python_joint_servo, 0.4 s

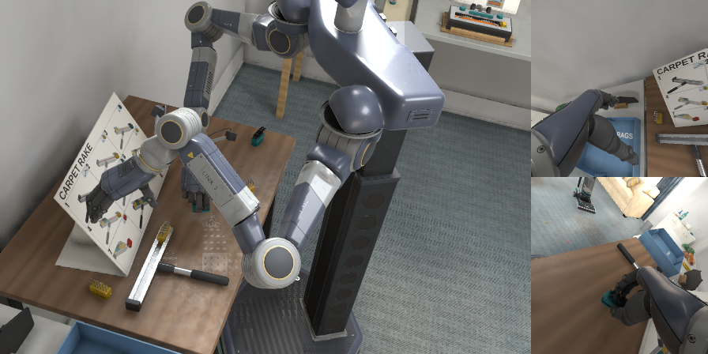R joints 48 71 -129 103 79 -25 -32, 329 -66 67, 0 0 -100, 7 100 0, 17, tips 15 30 124, 23 63 125, 6 62 126, -10 40 60, -21 40 54. L joints 41 71 -58 103 47 -98 41, 535 189 360, 0 0 -100, -100 0 0, 96, tips 15 12 123, 21 -106 124, 4 -106 125, -13 -107 122, -28 -104 102. Torso joints 685. Base. Camera 525 1011 1238, -24 -68 -69, -97 24 10
right.servo_j([0.842, 1.232, -2.253, 1.796, 1.384, -0.439, -0.557])
right.gripper.move(0.017)
right.move_thumb(0.015, 0.030, 0.124)
right.move_index(0.023, 0.063, 0.125)
right.move_middle(0.006, 0.062, 0.126)
right.move_ring(-0.010, 0.040, 0.060)
right.move_little(-0.021, 0.040, 0.054)
left.servo_j([0.720, 1.233, -1.012, 1.792, 0.817, -1.707, 0.710])
left.gripper.move(0.096)
left.move_thumb(0.015, 0.012, 0.123)
left.move_index(0.021, -0.106, 0.124)
left.move_middle(0.004, -0.106, 0.125)
left.move_ring(-0.013, -0.107, 0.122)
left.move_little(-0.028, -0.104, 0.102)
torso.move(0.685)
base.move(0.000, 0.000, 0.000)

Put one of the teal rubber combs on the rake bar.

right.servo_j([0.913, 1.312, -2.135, 1.981, 1.163, -0.550, -0.130])
right.gripper.move(0.003)
right.move_thumb(0.016, 0.044, 0.120)
right.move_index(0.023, 0.056, 0.123)
right.move_middle(0.005, 0.055, 0.123)
right.move_ring(-0.010, 0.041, 0.057)
right.move_little(-0.021, 0.040, 0.053)
left.servo_j([0.719, 1.235, -1.011, 1.791, 0.818, -1.708, 0.710])
torso.move(0.684)
